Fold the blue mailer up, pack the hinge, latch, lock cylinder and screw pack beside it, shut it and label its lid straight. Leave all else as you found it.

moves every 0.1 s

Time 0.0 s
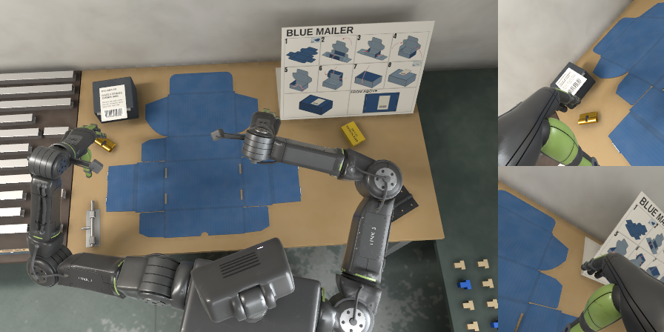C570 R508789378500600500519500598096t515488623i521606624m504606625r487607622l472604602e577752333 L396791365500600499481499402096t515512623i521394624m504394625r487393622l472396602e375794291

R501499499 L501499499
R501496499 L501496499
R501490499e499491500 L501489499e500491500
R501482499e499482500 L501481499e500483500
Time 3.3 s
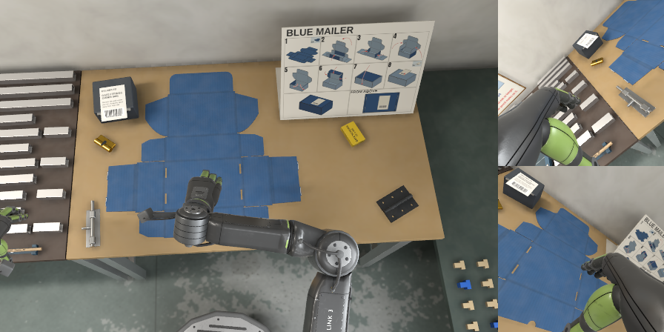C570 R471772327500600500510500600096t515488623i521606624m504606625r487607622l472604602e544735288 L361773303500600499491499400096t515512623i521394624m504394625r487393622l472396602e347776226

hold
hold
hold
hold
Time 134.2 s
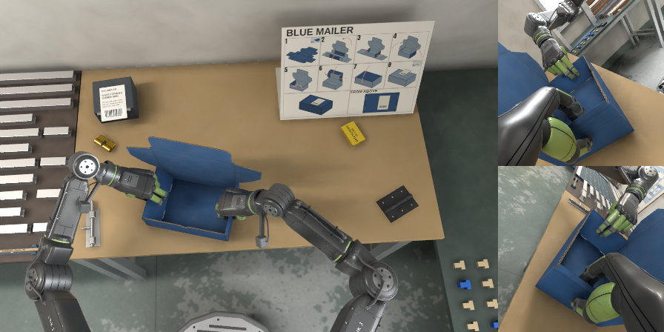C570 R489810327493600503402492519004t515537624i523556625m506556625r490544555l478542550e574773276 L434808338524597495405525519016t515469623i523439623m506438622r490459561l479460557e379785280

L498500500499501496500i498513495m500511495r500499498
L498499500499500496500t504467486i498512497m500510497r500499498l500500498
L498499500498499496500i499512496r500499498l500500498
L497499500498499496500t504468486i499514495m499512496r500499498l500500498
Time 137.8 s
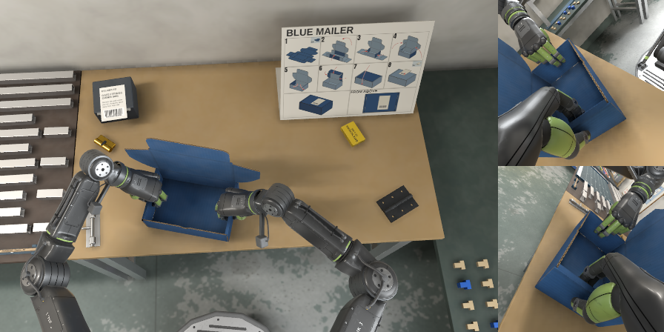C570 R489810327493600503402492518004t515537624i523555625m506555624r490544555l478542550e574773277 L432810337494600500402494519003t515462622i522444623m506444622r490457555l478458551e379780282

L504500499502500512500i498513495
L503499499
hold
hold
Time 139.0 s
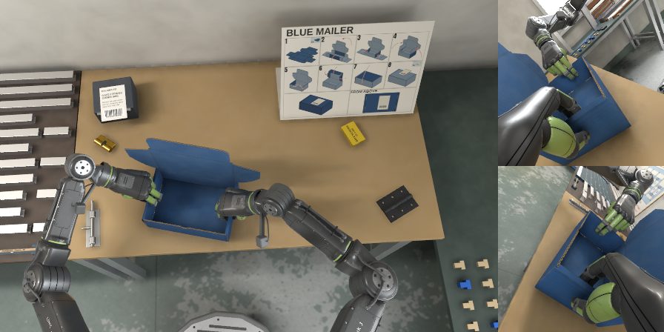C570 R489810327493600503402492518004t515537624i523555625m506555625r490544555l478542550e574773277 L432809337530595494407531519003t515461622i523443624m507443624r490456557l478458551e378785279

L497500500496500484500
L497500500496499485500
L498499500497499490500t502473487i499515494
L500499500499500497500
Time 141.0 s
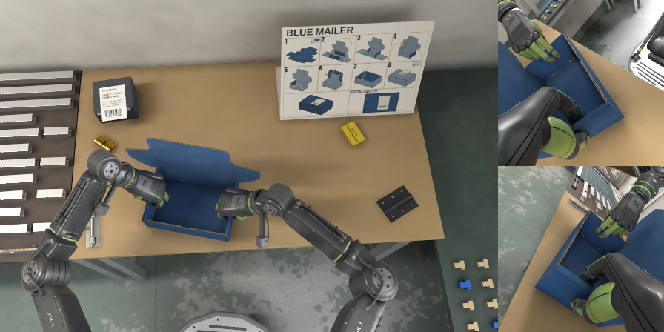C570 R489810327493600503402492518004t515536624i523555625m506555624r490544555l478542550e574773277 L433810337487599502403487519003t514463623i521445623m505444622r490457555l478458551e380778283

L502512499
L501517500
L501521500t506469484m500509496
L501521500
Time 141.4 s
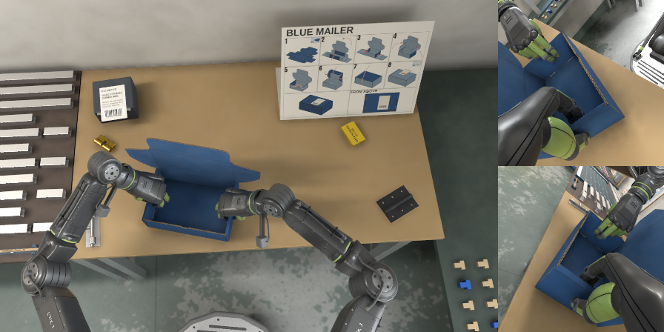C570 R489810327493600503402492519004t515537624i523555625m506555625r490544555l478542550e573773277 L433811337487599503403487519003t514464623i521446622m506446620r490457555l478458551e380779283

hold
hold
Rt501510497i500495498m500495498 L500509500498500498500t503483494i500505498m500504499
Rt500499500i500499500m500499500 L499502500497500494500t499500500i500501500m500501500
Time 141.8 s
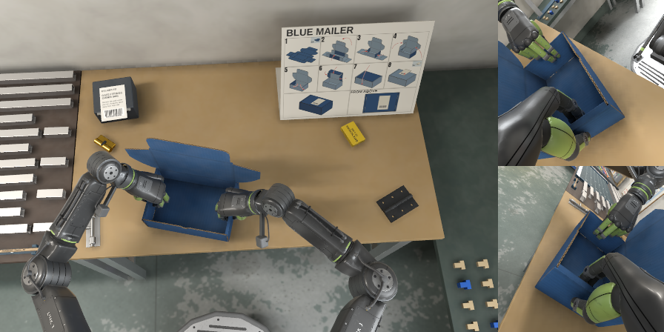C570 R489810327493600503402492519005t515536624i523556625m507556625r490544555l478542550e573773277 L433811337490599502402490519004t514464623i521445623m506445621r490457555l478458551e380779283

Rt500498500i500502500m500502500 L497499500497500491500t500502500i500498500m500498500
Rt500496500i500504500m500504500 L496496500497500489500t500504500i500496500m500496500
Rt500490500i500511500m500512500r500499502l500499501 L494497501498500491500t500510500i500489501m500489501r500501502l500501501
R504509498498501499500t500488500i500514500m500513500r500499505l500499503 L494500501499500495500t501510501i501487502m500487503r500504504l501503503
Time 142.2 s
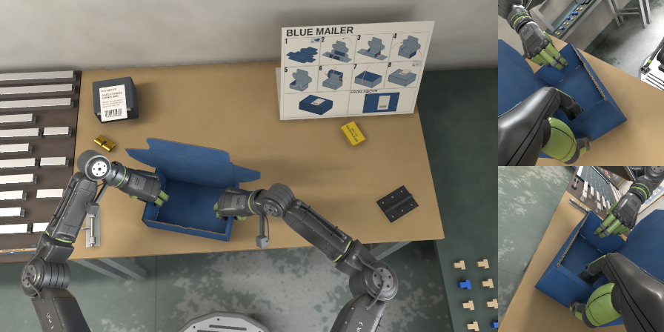C570 R489810327493600503402492518021t515528624i523564625m507564625r490544555l477541551e574773277 L432810337503600499402503520021t514472623i522435624m506435622r490457556l477459551e379781281

R504511498498501498500t500492500i500509500r500497510l501498506 L496505500i502487501m500487503r500502506l501502506
R504513498497501496500t500497500r500498508l501499504 L497512500i502490501m500490503r500502510l501501503
R503518499r500498512 L498517500i502494501m500493502r500501510l501500502
R501524499r499499512l501500502 L498521500i501500500m500500501r500500511l501500502
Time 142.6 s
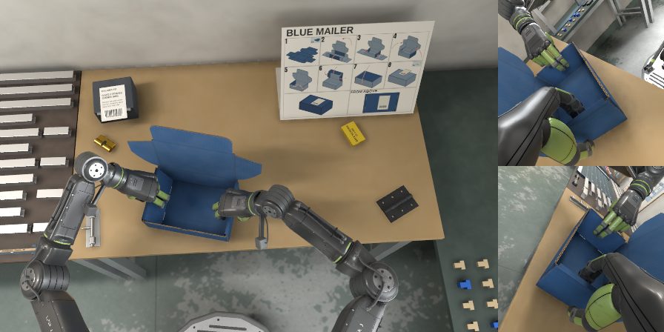C570 R490810327495600504402494519032t515523624i523570625m507571625r490540560l478540556e573772277 L432810337505600501402505520039t515477624i524423626m506423626r490460561l478461556e378781280

Rr499500512 L498522500i500506500m500505499r500499511
R502523499r499501512 Lm500506499r499498511l500500502
Rr500502512l500500502 Lr499498512l500500502
Rr500502511 Lm500502500r499499511
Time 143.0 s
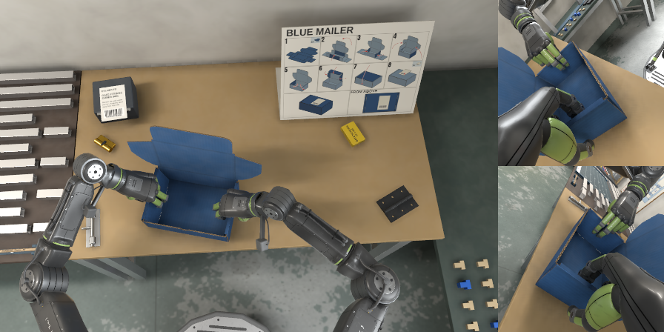C570 R490810327494600506402493520033t515523624i523570625m507571625r490538564l478539558e574773276 L432810337506600503402505519033t515477624i524429625m506429625r490461563l478461558e378782280

Rr500502511l500500502 Lr500499512
Rr499503511 Lr500498512l501500501
L500520499t500497501i500505500m500505500r500498507
Rr499504511 L503516499496500508500r500498503
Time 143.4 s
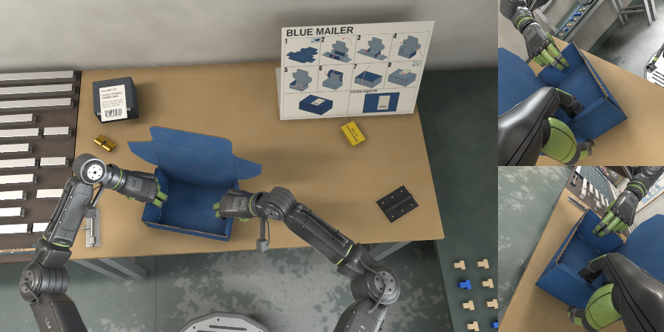C570 R490810327494600506402493520033t515523624i523570625m507571625r490538564l478539559e574773276 L432810337505600503402505519029t515476624i524431626m506431626r490461564l479461559e378782280

Rr500505511 L506510498497500512500t500496500i500503500m500502500r500498502
L507504497497500514500t500494500i500499500m500499500
L506498498498500513500t500494500
Rr499505511 L504497500t500495500
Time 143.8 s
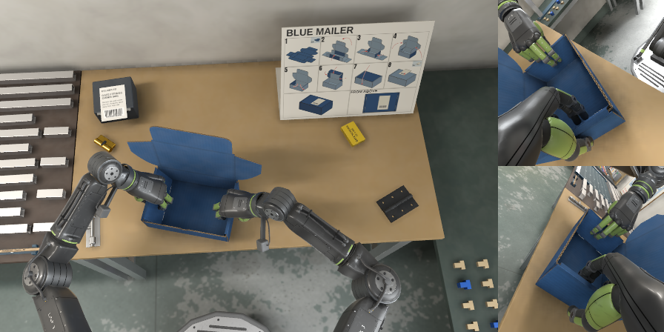C570 R490810327493600507402492520033t515523624i523570625m507571625r491539564l478539560e575773276 L434810336487599502403487519025t515472625i524431626m506431626r491459566l479461559e380779283

L501498501500500502500t501493498i499505499m500504499r499500500
Rr499506511 Lt502479492i498512497m500512496r499500497l500500498
L500500502t504466485i498518494m499517493r500500497
Rr499505512 Lt505465483i498515494m499515493r500500497l500500497
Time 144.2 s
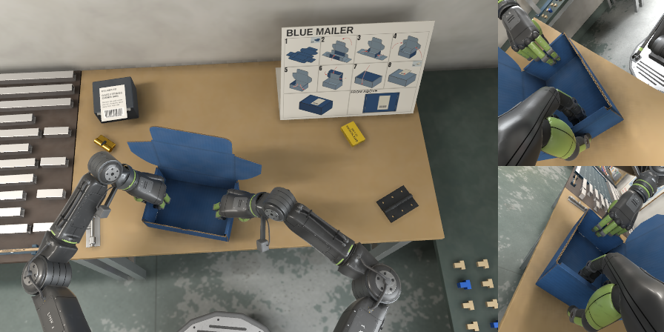C570 R490810327494600507402492520033t515523624i523570625m507571625r490540564l478539560e575773276 L433810336486599502403486518005t514465623i522444622m506444621r490459563l479461558e380779283

Rr499505512 Lt505466484i499510497m499509497r500500497
Lt505468484i499506499m500505499r500500497l501499498
R500523499r499505513 L505499501499500498500l501499498
L504499502498500492500t505468483i499507497r500500497l500499498
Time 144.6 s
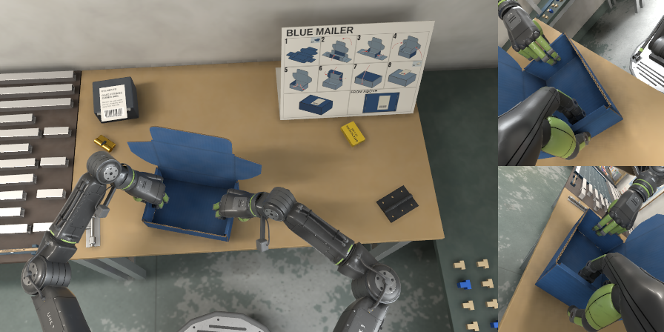C570 R490810327494600507402492520033t515523624i523570625m507571625r490540564l478539560e575773276 L433810336488599501402488518004t514464623i522445623m506445622r490459560l479460555e380779283

L502498502497501485500r500499497l500500498e494503494
L502498502497501481500l500500498
L502499502497500481500r500499498l500499498
L502499502496500481500m499507497r500499498l500499498
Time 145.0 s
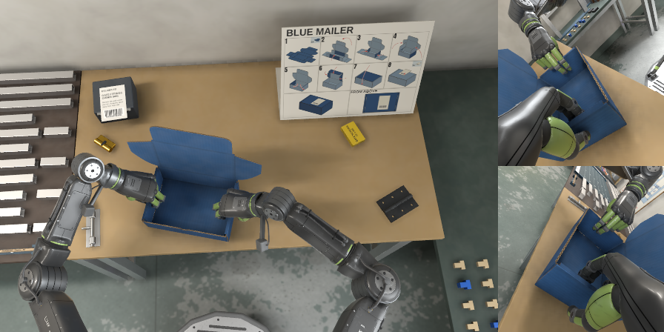C570 R490810327494600507402492520033t515523624i523570625m507571625r490540565l478539560e575773276 L432809336514599497403514518004t515462622i522444623m506443623r490458557l478459552e377782280

L502498502496501481500
Rr499504513 L502499502497501480500m500508496r499499499
L503499502497500481500t504470484i499509496
L504499501498500488500
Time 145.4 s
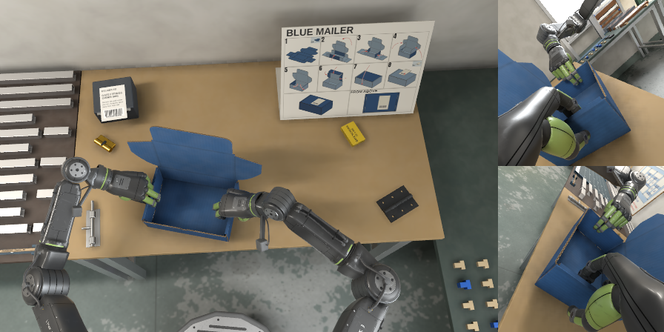C570 R490810327494600507402492520033t515523624i523570625m507571625r489540565l478539560e575773276 L432809336538592493409539517004t515462622i523443624m506442624r490457556l478458551e377786277

Lt504471485m499509495
Rr500504514
hold
Rl501500500
hold
L506499501499501500500
L507499501501501506500
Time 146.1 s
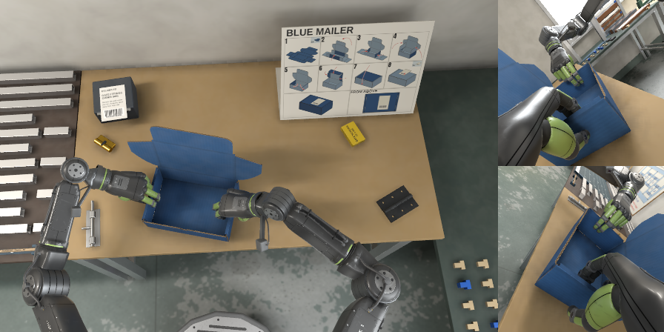C570 R490810327494600507402492520033t515523624i523570625m507571625r490539565l479539560e575773276 L432809336539592492410539517004t514461622i523442624m506442624r489457556l478458551e377787277

L509499501502500513500
Rr499505513 L510499500503500516500
L510499500503501517500
L509500501502501518500
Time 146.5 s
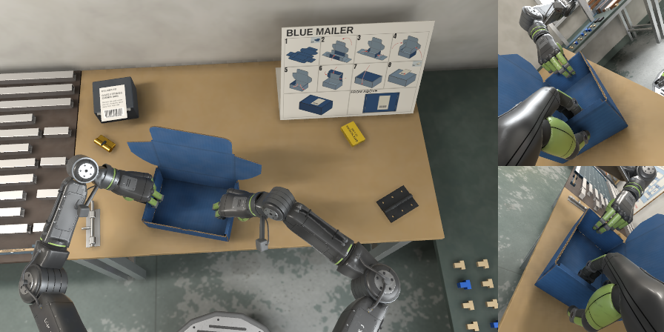C570 R490810327494600507402493520033t515523624i523570625m507571625r490539565l479539560e575773276 L432809336516599497403517518003t514462622i523443623m506443623r489457556l478458551e377783279

L509500501503501518500
L509500501503500518500i499508497
L509502501503500516500
Rr499505512 L507506501502501510500t504469484m500507497
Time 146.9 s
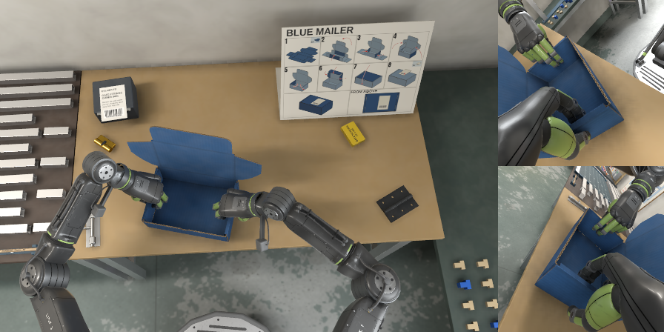C570 R490810327494600507402493520033t515523624i523570625m507571625r490539566l479539560e575773276 L433810336490599501402489518003t515463623i522445623m506444622r489457556l478458551e379779282

L506511501i499506498m500506498
L505516501m500505498
Rr500504511 L504520501t505469485i499508497m499507497
L504520501
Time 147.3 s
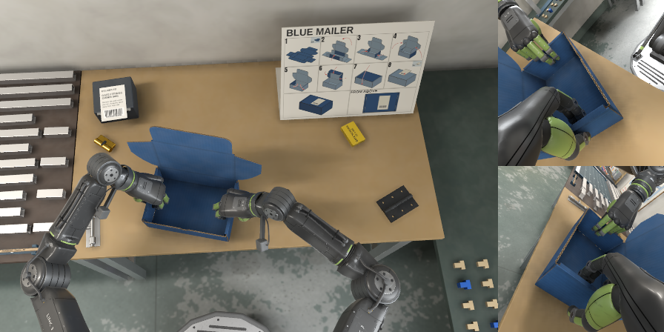C570 R490810327494600507402493520033t515523624i523570625m507571625r490540566l479539560e574773276 L433810336487599504403486518003t514464623i522446622m506445621r489457556l478458551e380779282

hold
Rr499503511
hold
L503515502498500499500t504471486i499506498m500504498
L502509501497500496500t503476490i499503499m501502500
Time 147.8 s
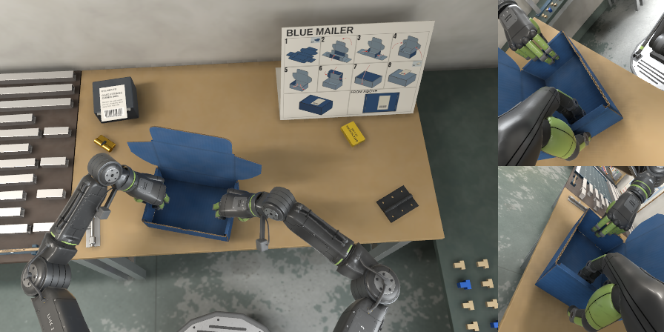C570 R490810327494600506402493520033t515523624i523570625m507571625r491540566l479539560e574773276 L433811336487599503402487518003t515464623i523446622m505446620r489457556l478458551e380779282

L501503501497500493500t503480493i499501500m501500501
Rr499502511 L500500502497501489500t503483494i500500501m500499501
L499499502497501487500t502486495i500500501
L499499501497500487500t502488496
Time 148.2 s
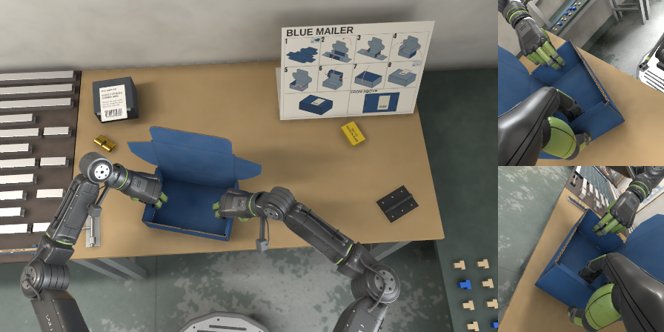C570 R490810327494600507402493520033t515523624i523570625m507571625r491540565l479539560e575773276 L433810336501600499402501519005t515464623i523444624m506443622r489457556l478458551e378781281

Rr499503511 L500501501498500488500t501489497i500501499m501500500e495505494
L500506502498500492500t501490497
L501511502i500500499
Rr499502510 L501516501t502490497m499500500
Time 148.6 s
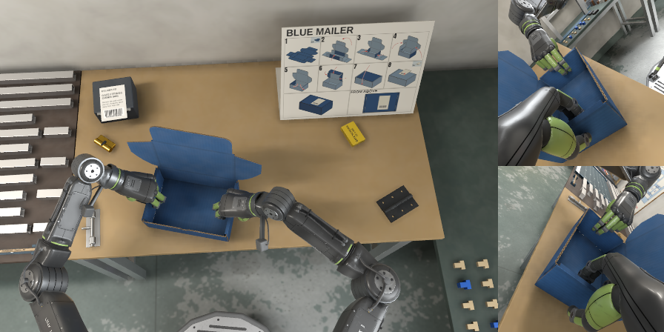C570 R490810327494600507402493520033t515523624i523570625m507571625r491540566l479539560e574773276 L433810336513599498403513519007t515466624i523443623m507443622r489457556l478458551e377782279

L501520501
L500520501i500499501m500498501
Rr499502510 L500520501
hold
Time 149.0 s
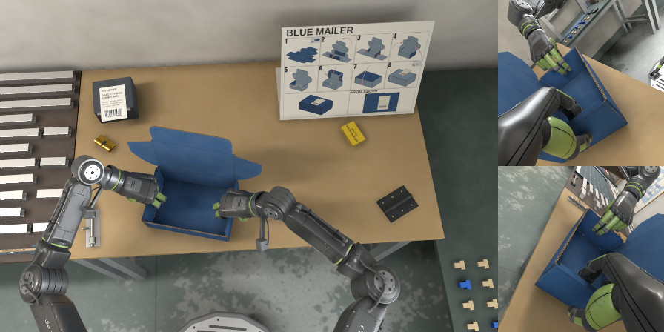C570 R490810327494600506402493520033t515523624i523570625m507571625r490540566l479539560e574773276 L433810336513599500403513519009t516466624i523442624m506441623r489456555l478458551e377783279

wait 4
Rr500502509
hold
hold
L500513501t501486495i500502499m500502499
L500507501t502475490i499507497m499507497r500501502l500500501
L500503502495499496500t504467484i498511495m499511495r500501501
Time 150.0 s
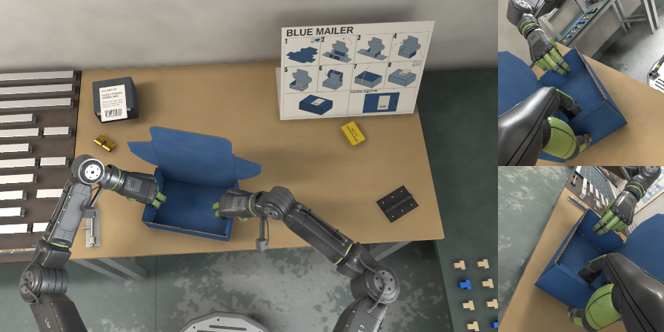C570 R490810327494600506402493520033t515523624i523570625m507571625r490539565l479539560e574773276 L433810336512599499403512519006t515465623i523444623m506443622r489456556l478458551e377783279

L500500502496499492500
L499500502496499488500t505466483i499511495m500510495l501500500
L498499502495500484500t505466483i499510496
L498499502495500484500r500500499
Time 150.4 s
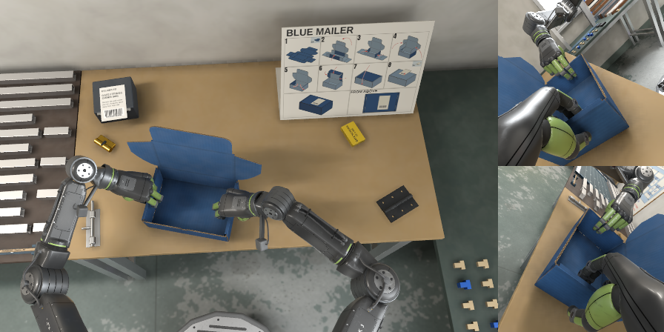C570 R490810327494600506402493520033t515523624i523570625m507571625r490539565l479539560e574773276 L432810336525597496405525518004t515464623i522445623m506445622r489456557l478458552e377785278

L499500502496499487500l500500499
L502500501498499498500i499512495
L504500501501499510500m498511494
L505501501502500516500
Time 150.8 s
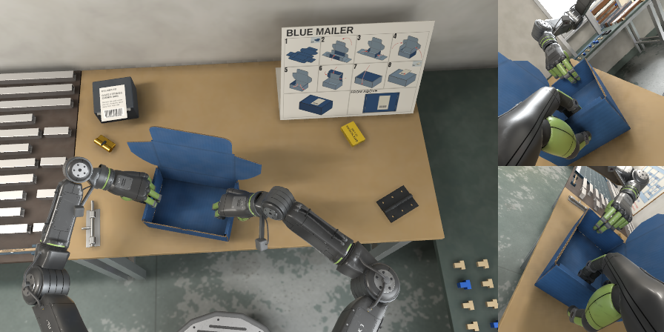C570 R489810327494600506402493520033t515523624i523570625m507571625r490539565l479539560e574772276 L432810336530595495406530518004t515463623i523444624m506444623r489456556l478458551e377786278

L505504500502500517500e499489505
Rr499503510 L504509500501500512500
L503514501499500506500
L502518501
